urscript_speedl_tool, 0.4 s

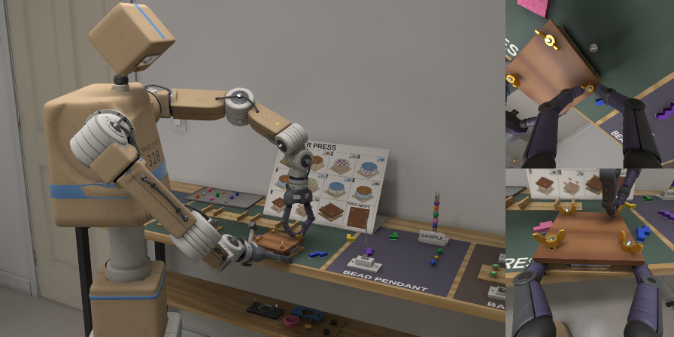R 50 681 1547, 53 38 76, 82 1 -58, 118, tips 0 -68 146, 0 67 147. L 135 628 1592, -1 100 1, 94 0 34, 16, tips 0 17 146, 0 -16 147. Base. Camera 692, 0 26 97, 100 1 0

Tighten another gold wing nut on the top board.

speedl(in_tool([0.000, 0.000, 0.000, 0.00, 0.00, 0.00]), a=5) # right
rq_move(46) # right
set_thumb([0.000, 0.000, 0.000]) # right
set_index([0.000, 0.000, 0.000]) # right
speedl(in_tool([-0.002, 0.001, -0.001, -0.01, 0.00, 2.16]), a=5) # left
rq_move(227) # left
set_thumb([0.000, 0.000, 0.000]) # left
set_index([0.000, 0.003, 0.000]) # left
set_base([0.000, 0.000, 0.000])
